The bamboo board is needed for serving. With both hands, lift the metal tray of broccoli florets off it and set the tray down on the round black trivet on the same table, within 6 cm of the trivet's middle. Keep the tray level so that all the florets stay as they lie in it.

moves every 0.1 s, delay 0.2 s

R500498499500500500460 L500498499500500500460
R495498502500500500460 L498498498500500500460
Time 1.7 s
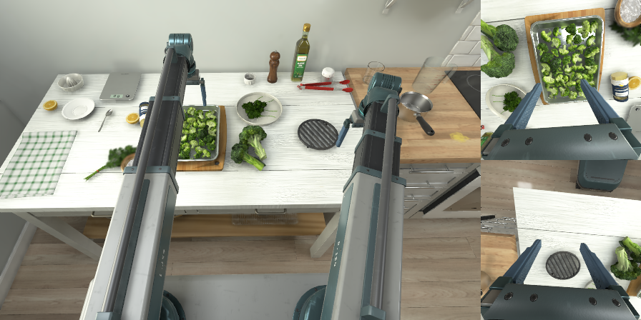C555 R597677389500600500400500497080e587614366 L454677437500600500400500496080e456614412

R489498506501500501460 L496498497501500499460
R479498512502500501460 L494498495502500498500
R470498517503500502460 L492498493503500498460
R463498522503501503471 L489498492503499498463
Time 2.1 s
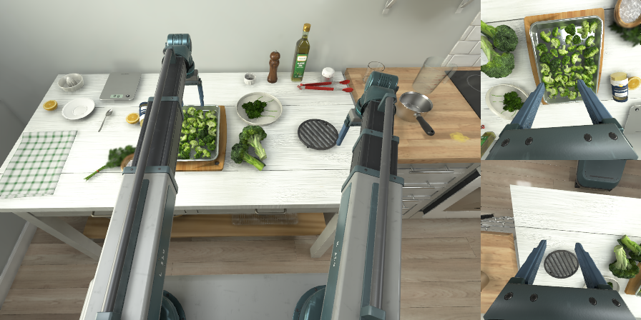C555 R590677393499600502400499497037e584614368 L452677436501600502400501496045e454614410

R457498526503501503500 L487498491504499497500
R454498528504500503500 L486498491504500497500
R453497528504500503500 L486497490504500497500
R453497528504501504500 L486497490504500497500
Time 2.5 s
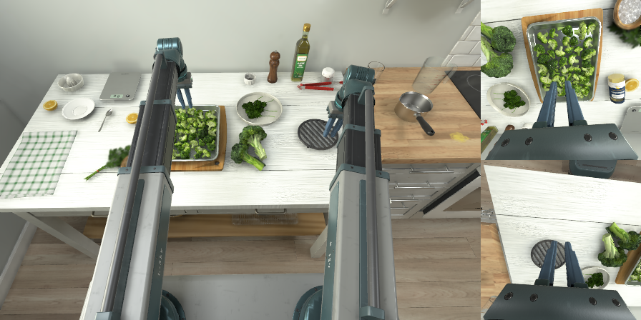C555 R572676405495600506400495498015e572614375 L447676433505600508400505496016e448614403

R453497529504501504500 L487497490504499497500
R454497528504500503500 L487497491504499497500
R454496529505500503500 L486497490504500497500
R454496528505501504500 L486496490503500497500
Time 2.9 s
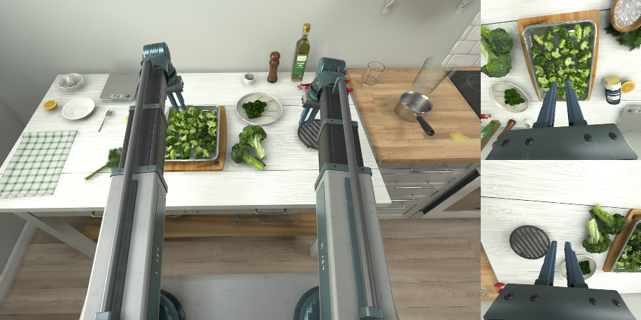C555 R552676417490599512400490498015e557614384 L441676429509599514401510495016e441614396

R454496528504501504500 L486496490504499497500
R454496528504500503500 L487496491504499497500
R454496529504500503500 L486496490504500497500
R454496528504500504500 L486496490504500497500
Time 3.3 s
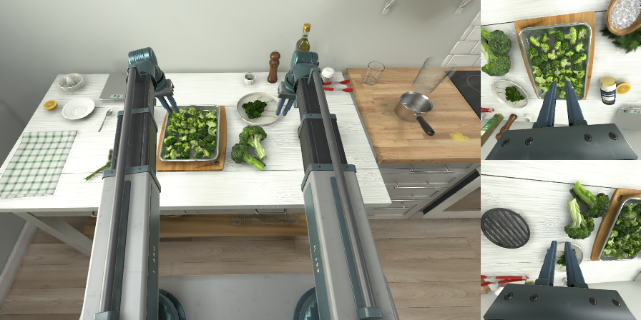C555 R534675428486598517401486498015e543614392 L436675425513597518401514495016e434614389

R454495528504501504500 L487496490504500497500
R454495528504501503500 L487495490504500497500
R455494528504500503500 L486495490504499497500
R455494528504500504500 L486495490504499497500
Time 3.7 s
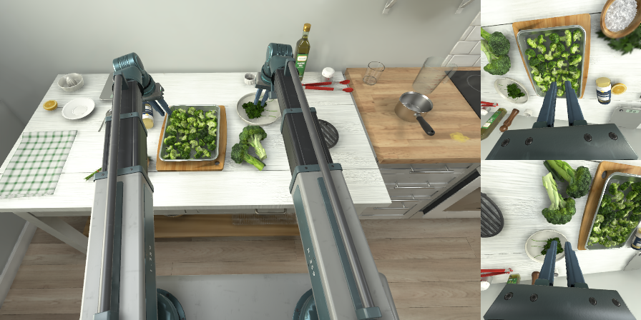C555 R514674440482596522402482499015e528614401 L430674421517595524402519496016e426614382

R455494528504501504500 L487495490504500497500
R455494528504501503500 L487495490504500497500
R455494528504500503500 L486495490504499497500
R458494526504500503500 L487495491503499498500
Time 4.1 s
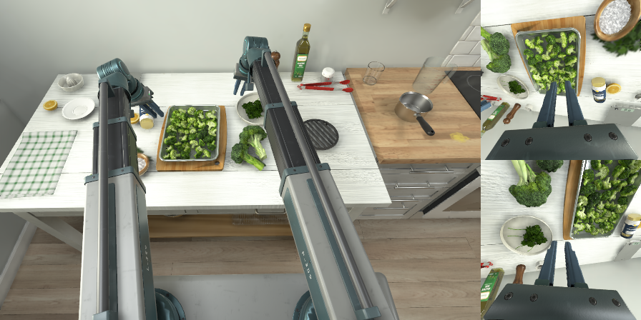C555 R492672454477593528403477498015e513614411 L424672417522593530403524497016e420614375

R462494523504500503500 L489495491503500498500
R471494518503500503500 L492495493503500498500
R479495513 L494495495
R489496507501500501500 L497497497501500499500
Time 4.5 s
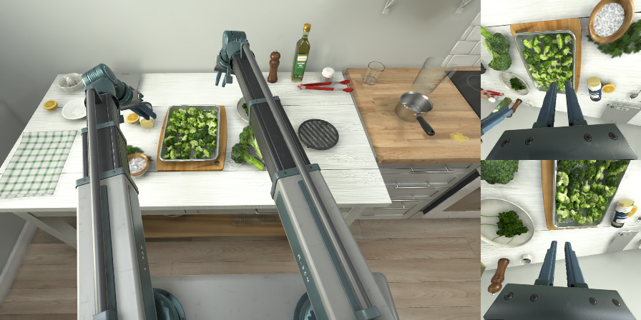C555 R478671463474591532404473497015e500614418 L420671414524591534404527497016e414614369

R496497502 L499498498
hold
hold
L501498499
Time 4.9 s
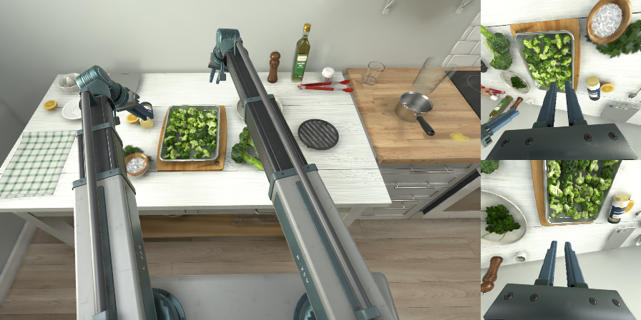C555 R475671465473590533404472497015e498614420 L418671413525590535404528497016e413614368

hold
R500498499
R500502499e499504500 L501502499e501504500
R501508499e500510500 L501508499e501510500
R501515499e500517500 L501515499e501517500
R501520499e499520501 L501521499e501520501
R501525499e498522503 L501526499e502522503
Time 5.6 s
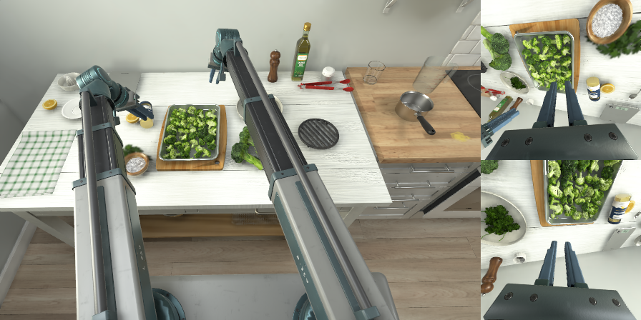C555 R475671465473590533404473497015e498615420 L418671414525590535404528497016e413615368

R501527499e497522503 L500527499e502522503
R500526499e498522503 L500526499e501522502
R500524499e499522501 L501525498e501522501
R501524499e500522500 L501525498e501522501
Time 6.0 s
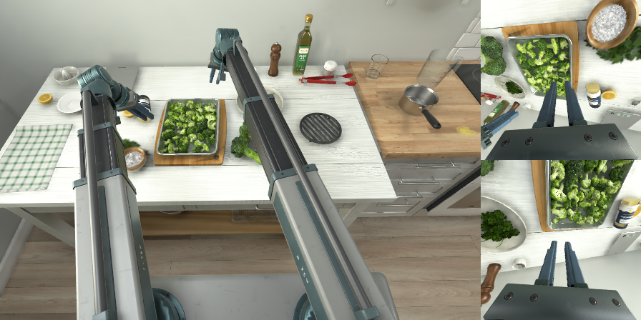C555 R475671465474591532404474497015e497615421 L418671413524591534404527497016e413615369

R501525499e500522501 L501525499e501522501
R501525499e500522501 L500525500e500522502
R501524499e500522500 L500524499e500522501
R501524499e500522500 L501525499e501522501
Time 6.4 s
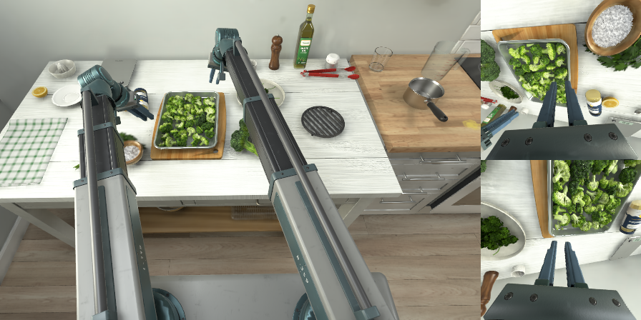C555 R474671465474591532404474497015e497615421 L418671413524591534404527497016e413615369

R501524499e500522500 L501525499e501522501
R501522499e500522499 L501522499e500522500
R501516499e502520497 L500516499e498520497
R500507499e501511498 L500508499e499511498
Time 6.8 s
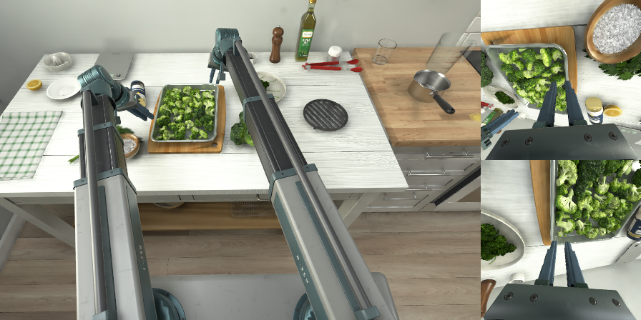C555 R475671465474591532404473497015e497614421 L418671413524591534404527497016e413614369

R500500499
hold
hold
hold
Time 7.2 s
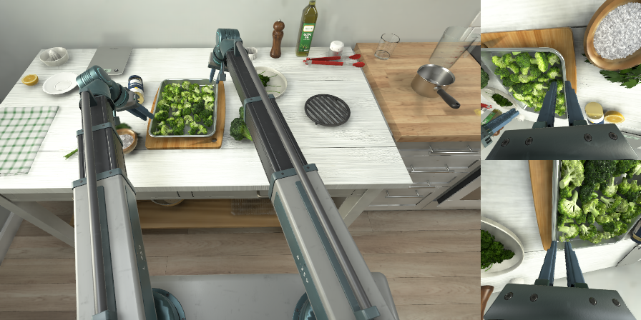C555 R474671465473590533404473497015e498614420 L418671413525590535404528497016e413614368

R505499501 L501497500501499500500
R508499503499500500500 L501497500502498500500
R507499502 L501497499502499501500
L501497499
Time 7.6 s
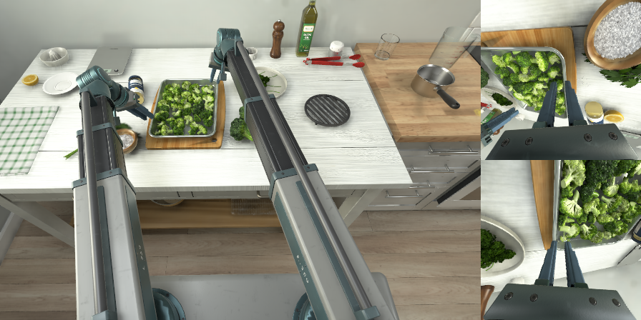C555 R476671466473591532404473497015e499614421 L418670414525590536404528496016e413614368

hold
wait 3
R500500499 L501500500
R500507499e500509502 L501507500e500509501
R500515499e500517502 L501515499e500517501
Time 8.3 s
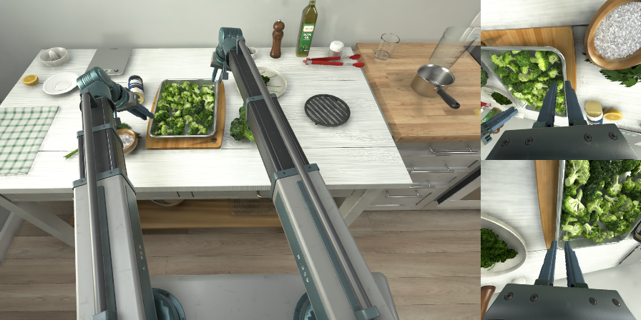C555 R477671466473591532404473497015e499614422 L418670414524590537404527497016e414614367

R501521499e500521503 L501520499e500521501
R501520499e500522502 L501519499e500522500
R501514499e500516502 L500514499e499516501
hold
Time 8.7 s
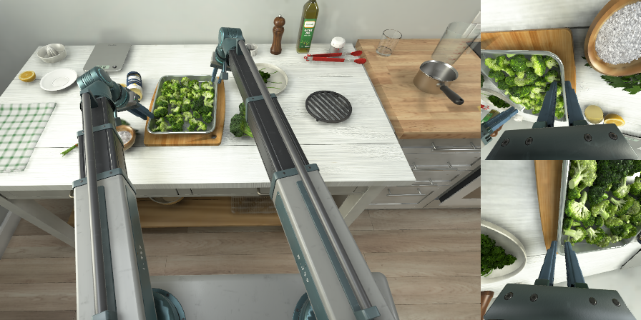C555 R477671466473591532404473497015e499615422 L419670414524590537404527497016e414615367

hold
hold
hold
R500498499500499500485 L501498499500500500484
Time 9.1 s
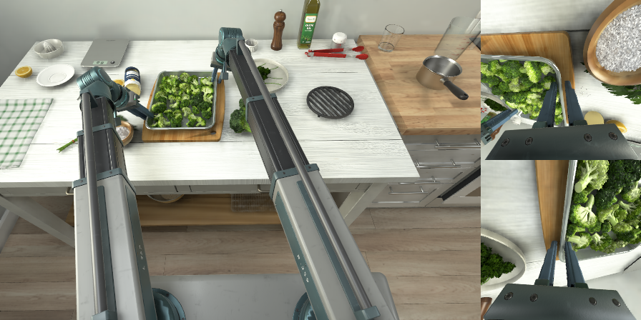C555 R477671466473591532404473497015e499614422 L418670414524590537404527497016e414614367

L502498499
R499498499
hold
L501498499
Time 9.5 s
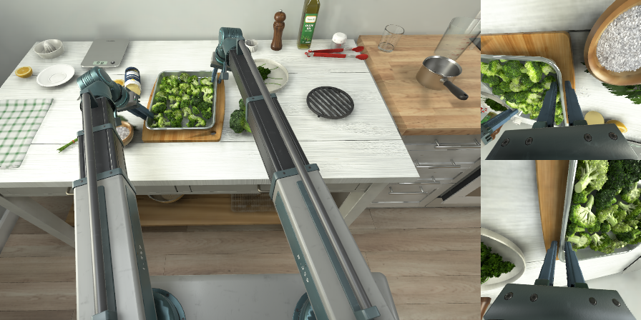C555 R476671466473591532404473496015e499614422 L419670414524590537404527497015e414614367

hold
R501498499500500500500
hold
R501498499
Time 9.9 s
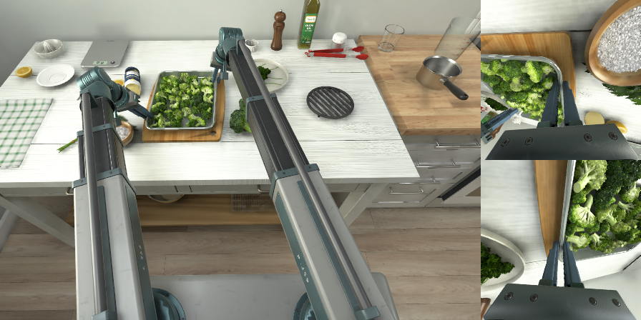C555 R476671466472591532404471497008e500614422 L419670414525589537404528496008e414614367

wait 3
R501498499
R501494499e497496501 L501494499e501496501
R501487499e497489501 L501487499e501489501
R501479498e498482500 L501478499e501482500
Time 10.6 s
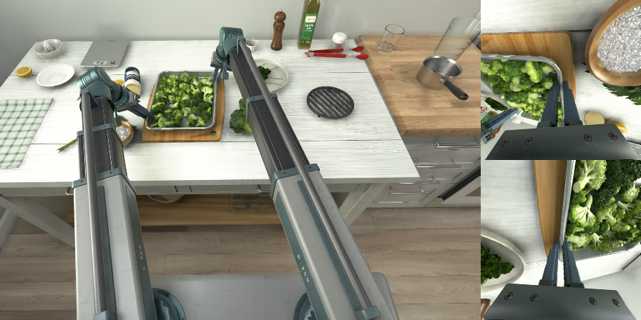C555 R476671466472591531404471497008e500614422 L419670414525589537404528496008e414614367

R501472498e499478498 L501472499e500478499
R501468498e500477496 L500468498e499477497
R501468498e500478497 L500467498e499478496
R501469499e499478499 L500469499e500478498
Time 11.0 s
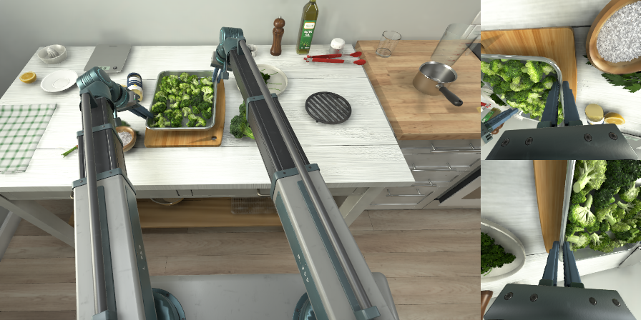C555 R476671466471590532405470496008e500614421 L419670414525589538404529497008e413614366

R501471499e498478501 L501471499e501478501
R501471499e498478501 L501471499e501478500
R501471498e497478500 L501471499e501478500
R501475498499500496500e496478502 L500475499e502478502
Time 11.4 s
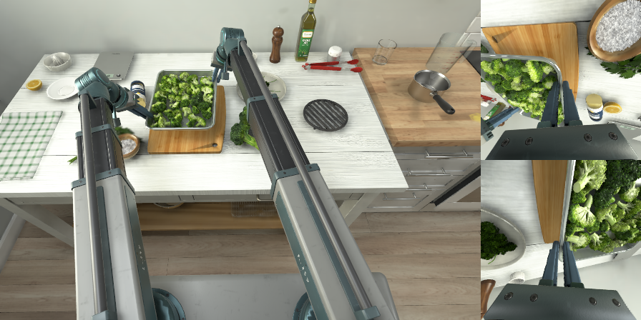C555 R476670466470590533405470496008e501614421 L419670413526589539404529497007e413614366

R501483498e495483504 L500482499e503483503
R501492499e496493503 Le504493503
Re497500502 L501498499
hold
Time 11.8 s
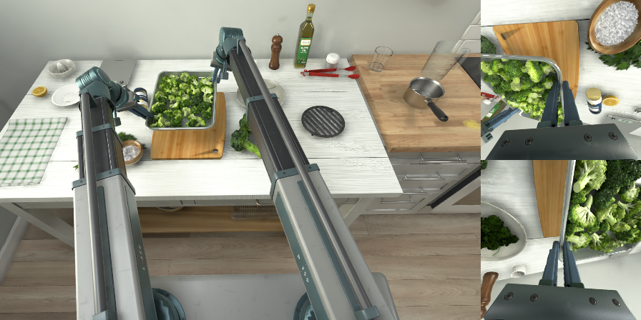C555 R476671466472591531404471497008e500614422 L419670414525589537404529496008e413614367

hold
hold
R509498498 L508498498
R518498498 L517498498
R530498499 L529498499
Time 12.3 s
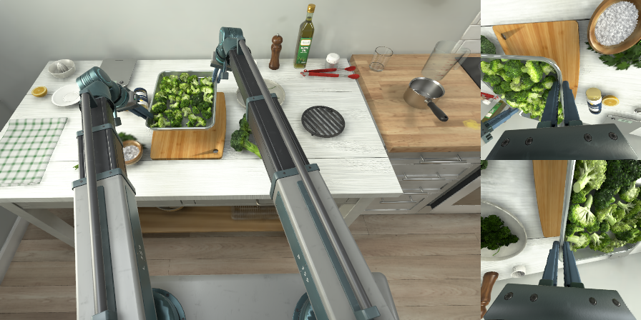C555 R478671466472591531404472497008e501614422 L421670414525589537404529496008e415614367

R538498499 L537498499
R546498499 L546498498
R551498499 L551497498
R554498499 L553497498501501502500
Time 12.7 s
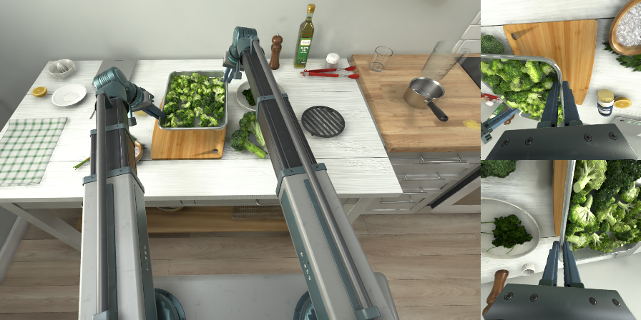C555 R492671466472591531404471497008e514614422 L435670414525590537404528496008e427614366

R554498499 L553498498
R554499499 L552498498
R554499499 L552498498
R554499499 L552498498
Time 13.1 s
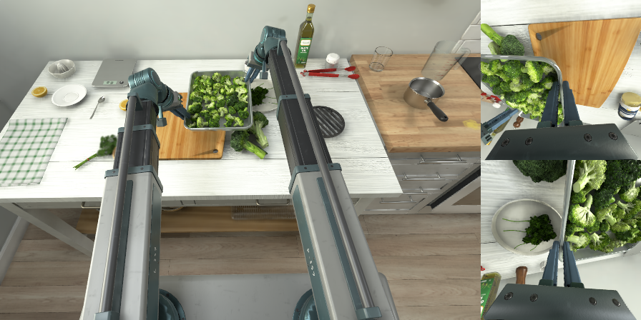C555 R515671467472591531404471496008e534614422 L458670414524590538404527496008e447614366

R554499499 L552498498
R554499499 L552498498
R553498500 L551498498
R553498500 L551498498
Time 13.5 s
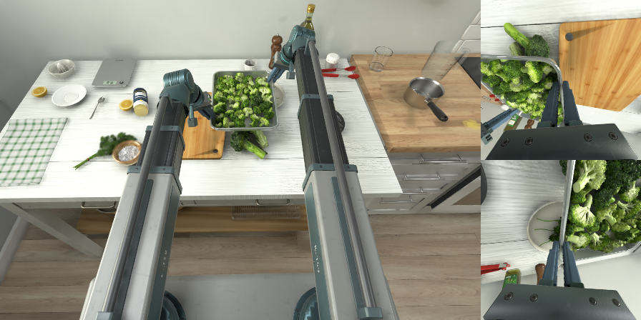C555 R540671467471591531404471496008e553614422 L483670415524589538404528496008e465614366

R553498499 L551498498
R554498499 L551498498
R553498500 L551498497
R553498500 L551498497
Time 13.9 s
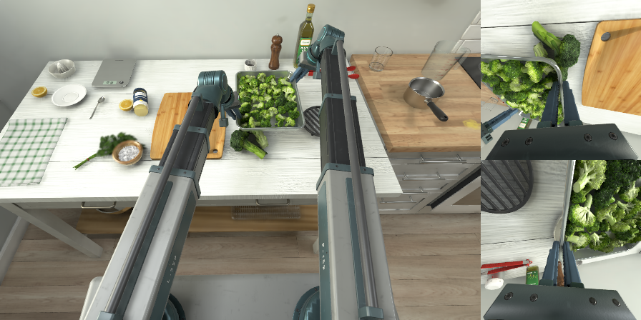C555 R563671467471591531404471496008e573614423 L506670415524589538404528496008e484614366

R554498500 L551499498
R554498500 L550499498
R553498500 L550499498
R553498500 L550498497
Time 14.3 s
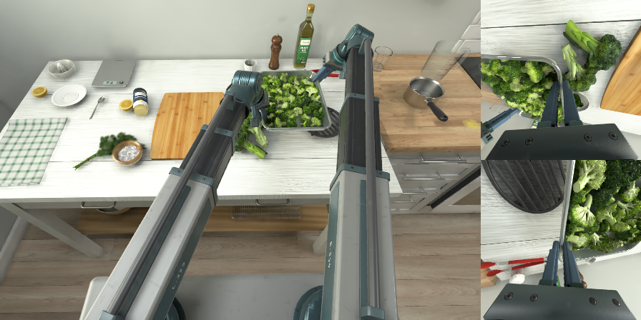C555 R585671468471591531404471496008e593614424 L529670416524589538404528496008e503614368

R552498500 L549498497
R548498500 L544499497
R541498500 L538499498
R531497501 L527499498
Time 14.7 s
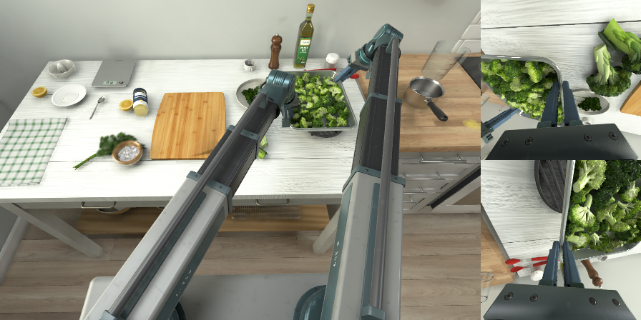C555 R607671468471591531404471496008e612614425 L550670416524589538404528496008e521614369

R521497501 L517498498
R510497501 L507498497
R503497501
hold
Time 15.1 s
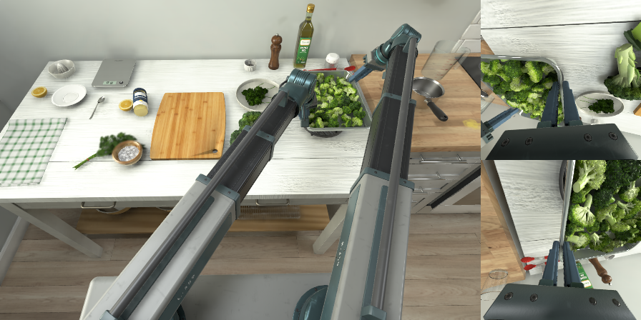C555 R614671468471591531404471496008e621614426 L558670416525589538404528496008e530614370

hold
R499499501 L496501498
R499505501e497508500 L496506498e499508502
R499513501e497516501 L495514498499501502500e499516502
R499520501e496520502 L495522498e500520504
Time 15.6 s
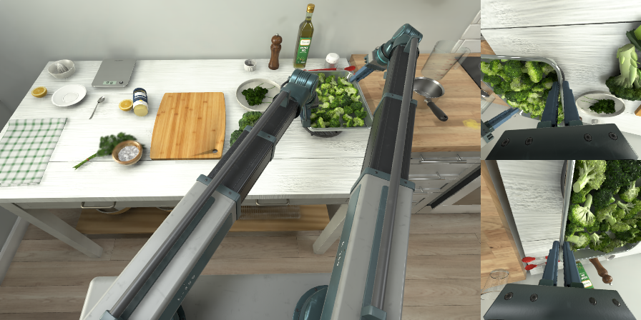C555 R615671468471591531404471496008e621614426 L558670416525589538404528496008e530614370

R499525501e494522504 L495527498e501522505
R499525501e495523503 L496526497e501523504
R499524501e496522502 L495525497e501522502
R499524500e496522502 L495525497e500522502
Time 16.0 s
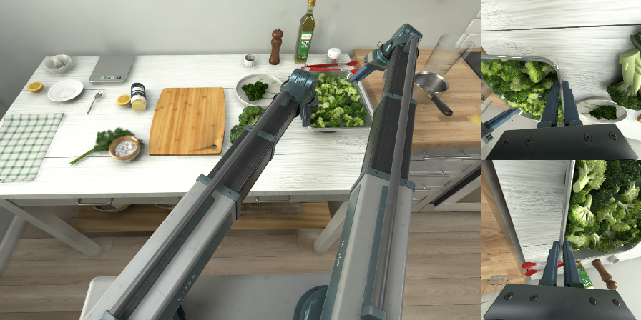C555 R615671468472591530404472497008e621615426 L558670416524590537404528496008e530615371

R499524501e496522502 L495525497e500522502
R499523501e496522502 L495525497e500522502
R499521501e497522501 L496522497e500522501
R499515501e499521499 L496517497e498521498
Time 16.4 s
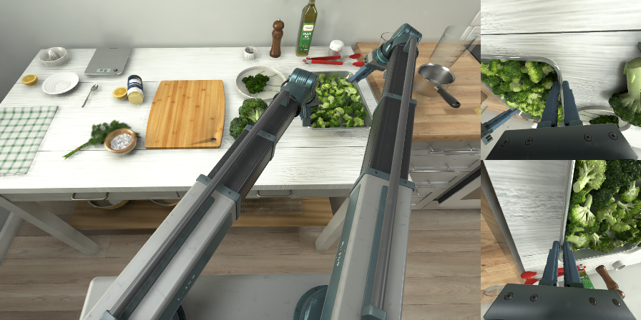C555 R615671468472591530404472497008e621615426 L558670416524590537404528496008e530615371

R499507501e498512500 L496508498e499512500
Re497503501 Le499503502
hold
hold
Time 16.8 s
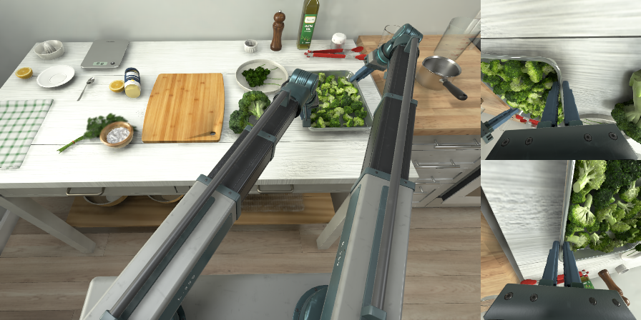C555 R615671468471591531404471496008e622614426 L558670416525589538404528496008e530614371

R499499502500501498510 L496500499499500501510
R499499502500501498508 L496500499499500501509
hold
L495500498
R497499499 L496500498500501502500
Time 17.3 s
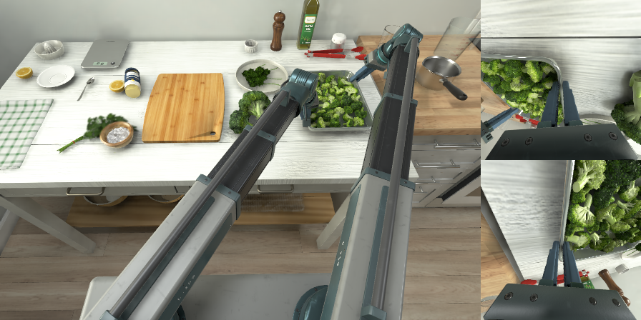C555 R615671469472591531404471497017e622614426 L558670416525589538404529496008e530614371

hold
R498498499
R499496499502500500500 L498497500501499500500
R499494499505501500500 L497495499504499500500
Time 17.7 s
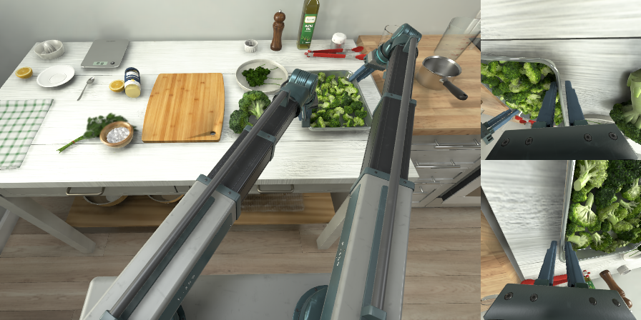C555 R615671469473591531404472497016e621614426 L558670416524589538404527497017e530614370

R501491498508502500500 L497492498507498500500
R502488497510503500500 L496489497510497500500
R503485496513504500500 L495485496513496500500
R504482494515505500500 L494482494515496500500
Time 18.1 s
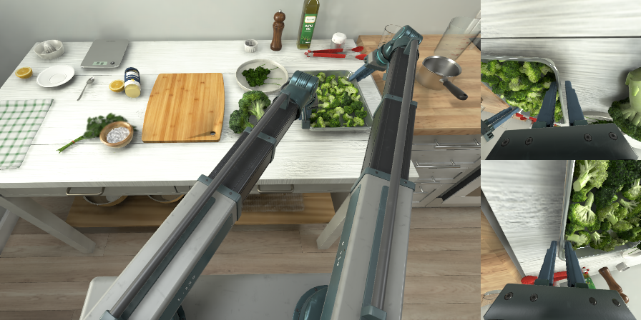C555 R615669468473588539404472497016e621614420 L557668416523587544404527496017e530614365

R505479492516505500500 L494480492515496500500
R505477491516505501540 L493478491515495500540
R506475489516505501540 L493477489515495500540
R507474487516505500540 L492475487515495501540
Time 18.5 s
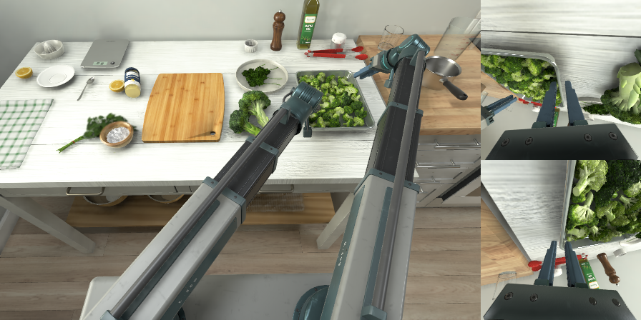C555 R618661466477575562404472497016e620614405 L555660413518574565404527496017e529614351

R506475486515504500540 L493476486514496501540
R505477486513504500540 L493477486513497500540
R505481489510503500538 L494482489510497500530
R503485491507502500500 L495486491507498500500
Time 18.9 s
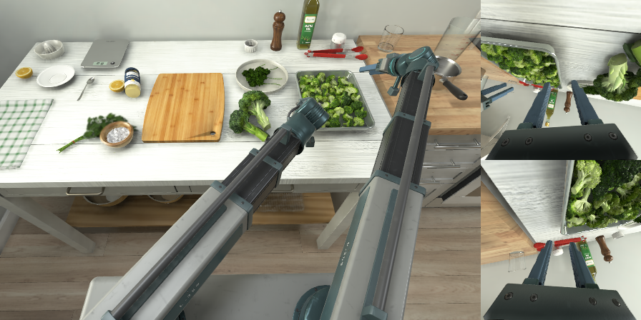C555 R621652460481560578404472498055e620614390 L552651407513559580404527496064e528614338

R501491495504501500500 L498492495504499500500
L499496497
R499497499 L499498499
hold
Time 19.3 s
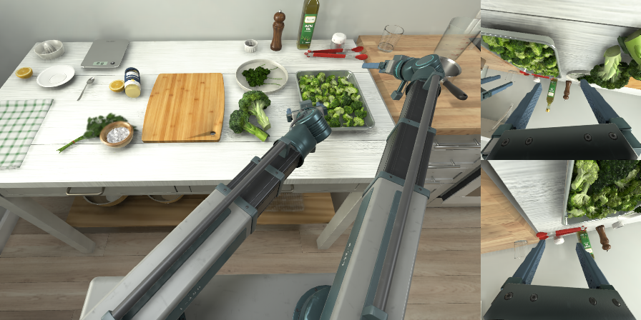C555 R622648458482555582404472498080e620614386 L551647405512554584404527496080e528614333

hold
R499498498500500500500
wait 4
R498497499
hold
R498497498
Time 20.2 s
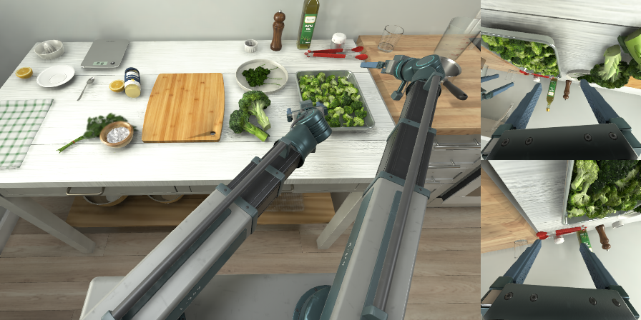C555 R622648458482555582404472498080e620614386 L551647405511554584404527496080e528614333

hold
hold
R499498499500500500500
hold
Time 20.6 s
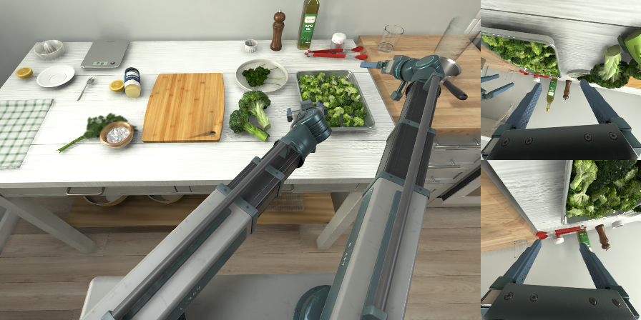C555 R622648458482554582404472498080e620614385 L551647405511554584404527496080e528614333

hold
hold
hold
hold
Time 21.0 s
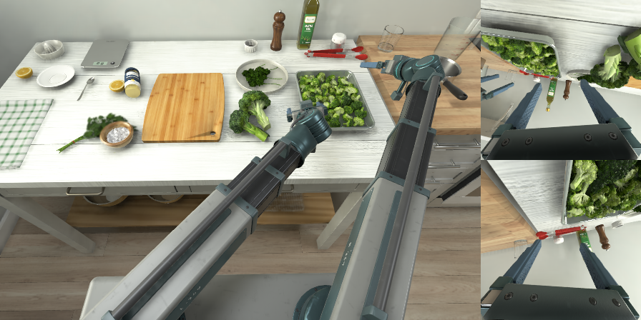C555 R622648458482554582404472498080e620614385 L551647405511554584404527496080e528614333

hold
hold
hold
hold
